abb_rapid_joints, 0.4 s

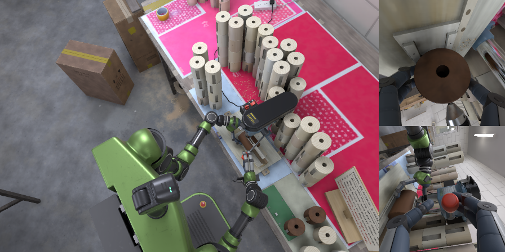R joints -24 -8 119 36 -75 -37, 458 116 966, 41 91 1, 11 -5 99, 35, tips 0 -24 146, 12 25 147, -12 30 148. L joints 28 2 88 78 -63 138, 560 243 808, 30 -74 -61, 90 0 43, 74, tips 0 46 145, 12 -46 146, -12 -45 146. Torso joints 582. Base. Camera 153 -191 2319, 10 41 -91, 86 -49 -13
T_ROB_R: MoveAbsJ [-23.8,-7.9,118.9,36.1,-74.7,-36.6], vmax, fine, tool0;
T_ROB_R: g_MoveTo 34.6;
T_ROB_R: Set_thumb [0.0,-23.7,145.6];
T_ROB_R: Set_index [11.5,25.4,147.2];
T_ROB_R: Set_middle [-11.5,30.5,147.5];
T_ROB_L: MoveAbsJ [28.0,2.3,87.8,77.9,-63.4,138.0], vmax, fine, tool0;
T_ROB_L: g_MoveTo 74.4;
T_ROB_L: Set_thumb [0.0,45.7,145.2];
T_ROB_L: Set_index [11.5,-46.2,146.2];
T_ROB_L: Set_middle [-11.5,-45.4,145.9];
Set_torso [582.4];
Set_base [0.0,0.0,0.0];

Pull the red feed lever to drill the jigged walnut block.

T_ROB_R: MoveAbsJ [-25.1,-9.4,113.7,31.0,-64.5,-44.9], vmax, fine, tool0;
T_ROB_R: g_MoveTo 17.5;
T_ROB_R: Set_thumb [0.0,-24.3,145.5];
T_ROB_R: Set_index [11.5,20.4,145.9];
T_ROB_R: Set_middle [-11.5,12.2,143.5];
T_ROB_L: MoveAbsJ [27.7,2.2,87.7,77.9,-63.3,138.2], vmax, fine, tool0;
T_ROB_L: g_MoveTo 59.5;
T_ROB_L: Set_thumb [0.0,13.5,139.8];
T_ROB_L: Set_index [11.5,-19.9,142.6];
T_ROB_L: Set_middle [-11.5,-18.6,141.4];
Set_base [-0.1,0.0,0.0];
